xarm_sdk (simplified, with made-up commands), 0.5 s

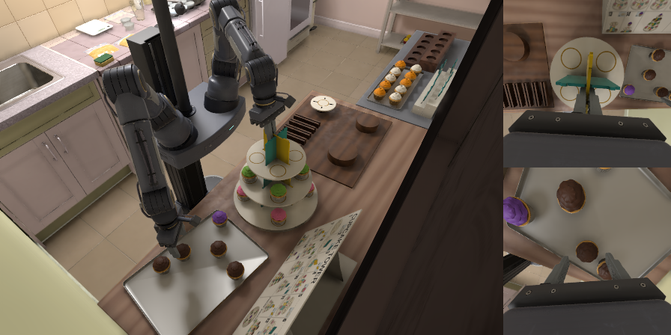R 401 -489 91, 3 2 -100, 50 -87 0, 69. L 495 -104 297, 18 -2 -98, -11 -99 0, 4. Base. Camera 920 -751 988, -42 53 -73, 81 58 -4
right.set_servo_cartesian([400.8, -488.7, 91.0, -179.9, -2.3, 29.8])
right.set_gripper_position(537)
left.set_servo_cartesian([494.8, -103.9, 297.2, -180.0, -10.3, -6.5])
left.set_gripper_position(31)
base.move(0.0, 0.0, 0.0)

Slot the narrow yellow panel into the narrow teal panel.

right.set_servo_cartesian([401.1, -488.8, 90.7, -179.9, -2.3, 29.8])
left.set_servo_cartesian([495.5, -104.0, 292.3, -180.1, -9.9, -6.5])
left.set_gripper_position(147)
base.move(-0.1, 0.0, 0.0)
